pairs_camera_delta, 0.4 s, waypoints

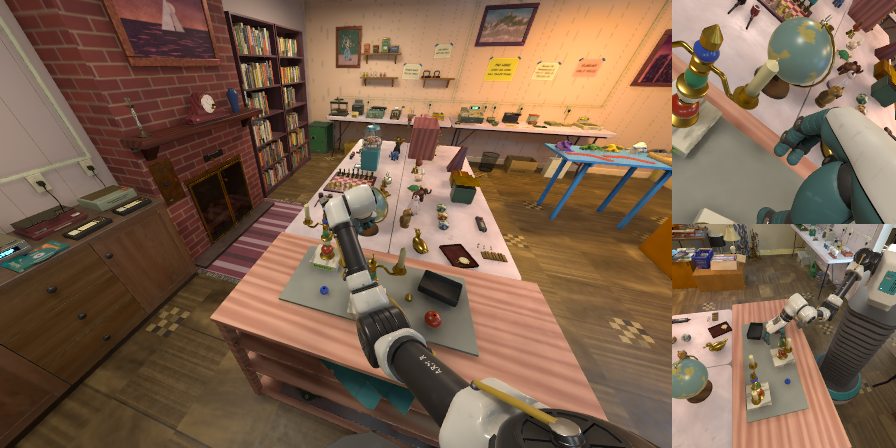R 72 37 770, 0 81 59, 23 -57 79, 49, tips 15 15 124, 24 79 125, 6 79 125, -10 41 66, -22 39 59. Base. Camera 1556, 0 -81 -58

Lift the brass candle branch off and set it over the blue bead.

position x=+48 y=+63 z=-52 rotation rx=-0.6 ry=-1.2 rz=-1.1 grip=+1 thumb thumb_x=+0 thumb_y=+0 thumb_z=+0 index index_x=+0 index_y=+0 index_z=+0 middle middle_x=+0 middle_y=+1 middle_z=+0 ring ring_x=+0 ring_y=+0 ring_z=-1 little little_x=+0 little_y=+0 little_z=+0 | base forward=+0 left=+0 turn_left=+0.0
